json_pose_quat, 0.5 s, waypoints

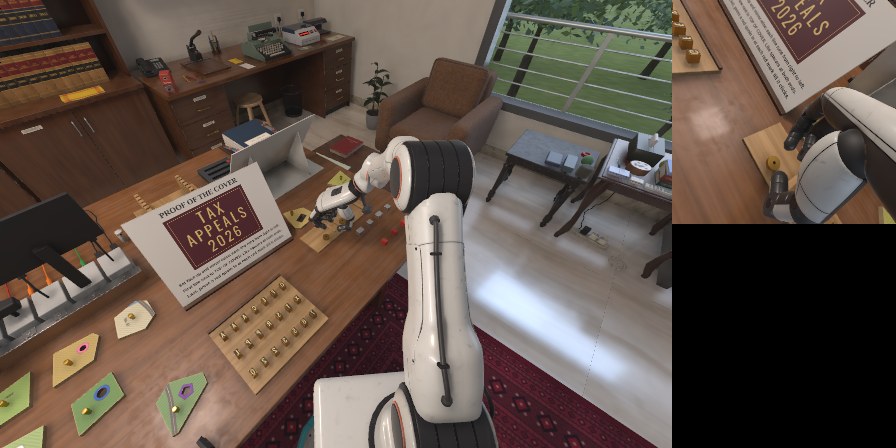R 679 113 68, 0 0 -100, 25 97 0, 19, tips 24 38 155, 24 95 157, 9 62 106, -14 57 94, -30 55 85. Base. Camera 22 150 808, 68 -5 -73, -8 -100 0
{"arm": {"position": [0.679, 0.113, 0.068], "rotation": [0.002, -0.124, -0.992, 0.002], "gripper": 0.019, "thumb": [0.024, 0.038, 0.155], "index": [0.024, 0.095, 0.157], "middle": [0.009, 0.062, 0.106], "ring": [-0.014, 0.057, 0.094], "little": [-0.030, 0.055, 0.085]}, "base": [0.000, 0.000, 0.000]}

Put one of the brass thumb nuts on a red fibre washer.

{"arm": {"position": [0.702, 0.132, 0.036], "rotation": [-0.001, 0.022, -1.000, -0.004], "index": [0.024, 0.094, 0.156], "little": [-0.030, 0.055, 0.084]}}
